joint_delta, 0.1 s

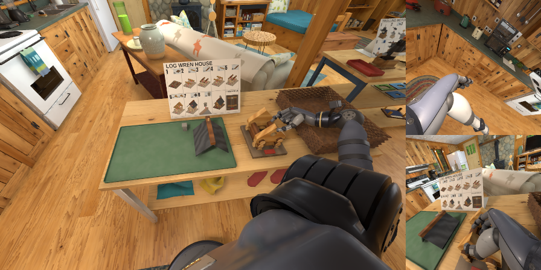R joints -29 36 68 94 99 -80 0, 321 -592 160, 38 69 -61, 89 -46 4, 25, tips 16 19 124, 15 74 126, 7 44 70, -10 41 62, -21 39 56. L joints -37 100 77 129 63 -104 160, 485 384 507, 89 -7 -45, 6 -96 28, 96, tips 15 12 123, 21 -106 124, 4 -106 125, -13 -107 122, -28 -104 102. Torso joints 710. Base. Head -36 48. Camera 133 -76 622, 53 -37 -76, -58 -81 -1

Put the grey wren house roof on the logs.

R509516509534504490473499t500500500i500500500m500499504r500501502l500500502 B500500500
